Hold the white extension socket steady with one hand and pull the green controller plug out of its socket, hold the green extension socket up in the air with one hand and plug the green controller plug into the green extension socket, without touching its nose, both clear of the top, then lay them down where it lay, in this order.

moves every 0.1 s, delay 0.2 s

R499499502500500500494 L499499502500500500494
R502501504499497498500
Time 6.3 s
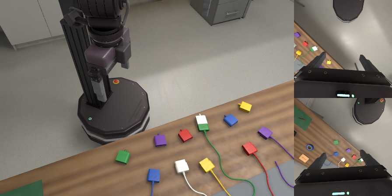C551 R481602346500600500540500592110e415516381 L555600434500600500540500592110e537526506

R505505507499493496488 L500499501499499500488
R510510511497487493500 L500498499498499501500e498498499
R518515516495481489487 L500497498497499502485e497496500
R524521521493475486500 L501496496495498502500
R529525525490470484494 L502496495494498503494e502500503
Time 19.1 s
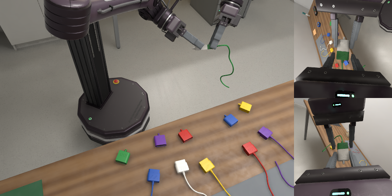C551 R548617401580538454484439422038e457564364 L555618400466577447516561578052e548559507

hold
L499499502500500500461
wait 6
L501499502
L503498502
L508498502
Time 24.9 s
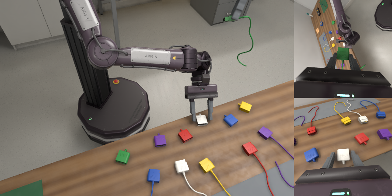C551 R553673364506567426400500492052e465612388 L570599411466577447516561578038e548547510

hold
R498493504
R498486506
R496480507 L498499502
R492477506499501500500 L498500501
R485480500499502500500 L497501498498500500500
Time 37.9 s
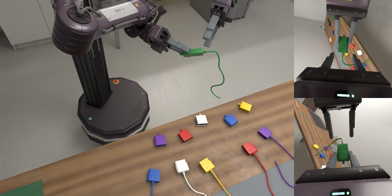C551 R536615392582507443471420448038e458575365 L549607397459560431529580552058e553566518

R478498469506515500500e470492493 L511483526500501500522
R473498461508519500500e458499494 L509485524
R469498455509522500500e450501496 L508487522500500500528
R465498450508525499500e449498499 L506491516
R464497448508526498500 L504495511
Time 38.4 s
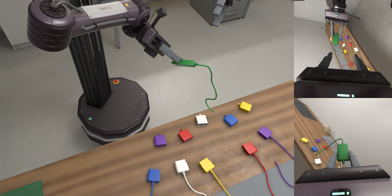C551 R526615377566514426458425448038e443571361 L557598412459560431529580552076e555562531

R464497448507526498500
R465497450506525497500
R467498452505525497500 L499499501
R469499455504524497500
R471508461504523494500
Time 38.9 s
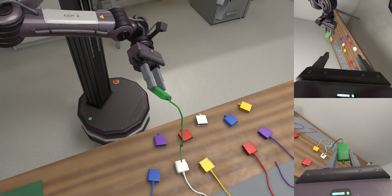C551 R505614345521526406432435467038e415568364 L559595416459560431529580552090e555561534

R473518468504521490500
R477531478504519487500
R480542487504517483500
R485552495504514481500
R488558501505513479500
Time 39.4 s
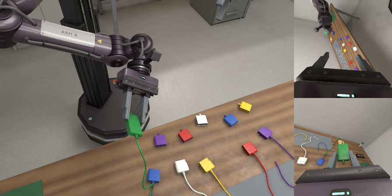C551 R490625327487535407414450493038e418573364 L559595416459560431529580552090e555561534

R489559504504513479500
R491557505503512480500
R492551504503511482500
R491545504503510485500e497549523
R492535503502508490500e492540523
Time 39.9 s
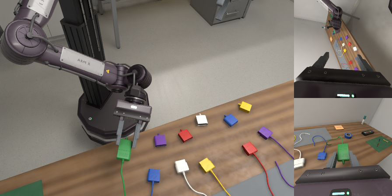C551 R485654326481546413402483512038e424588366 L559595416459560431529580553090e555561534

R494526502501505494500e493528519
R498515502500502496500 L499499502
R500508502
R500502502500500500500
R500500502
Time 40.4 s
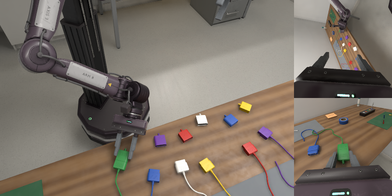C551 R482672327479553417403500524038e421606376 L559595417459560431529580552090e555561534

hold
hold
R500499502500500500514
hold
hold
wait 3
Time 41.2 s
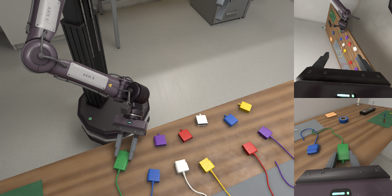C551 R482673327479553418403500524038e421606376 L559595417459560431529580552090e555561534

R499498501
R500493503
R501487506
R502478509
R502469511500500500504
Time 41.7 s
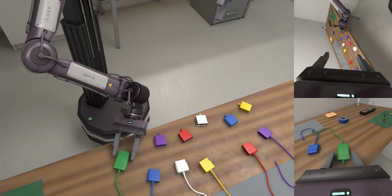C551 R482673328479553418403500524052e421606376 L559595417459560431529580552090e555561534

R501464509
R500463507500501500521
R500466504
R500469502500500500520
R500476501
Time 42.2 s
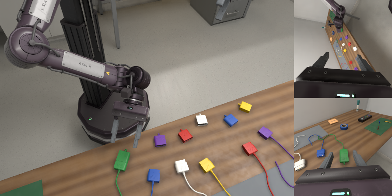C551 R483655332479553418403500525073e421588366 L559595417459560431529580552090e555561534

R499484501
R500491501
hold
hold
R499499502
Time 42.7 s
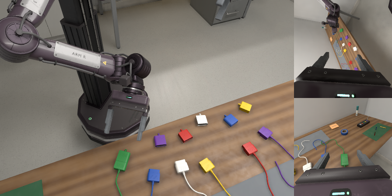C551 R483646332479553418403500524090e419584366 L559595417459560431529580552090e555561534

hold
hold
hold
hold
hold
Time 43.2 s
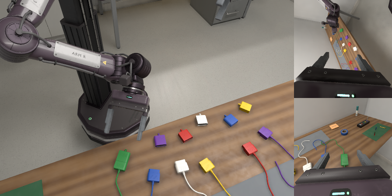C551 R483646332479553418403500524090e419584366 L559595417459560431529580552090e555561534

hold
hold
hold
hold
hold
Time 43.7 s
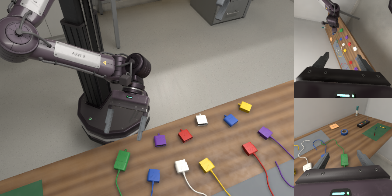C551 R483646332479553418403500524090e419584366 L559595417459560431529580552090e555561534

done
